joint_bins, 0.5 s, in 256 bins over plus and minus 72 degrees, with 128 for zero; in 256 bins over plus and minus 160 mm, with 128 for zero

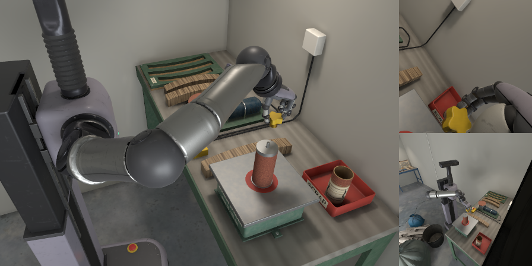R joints 138 47 63 100 102 63 -146, 527 -111 316, 0 0 -100, 96 29 0, 32, tips 13 16 104, 20 61 105, 5 61 105, -8 36 47. Torso joints 754. Base. Camera 219 -713 803, 15 75 -64, 98 -19 0

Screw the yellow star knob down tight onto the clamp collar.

125 137 127 135 127 124 117 54 128 128 128 128 128 128 128 128 128 128 128 128 128 128 128 128
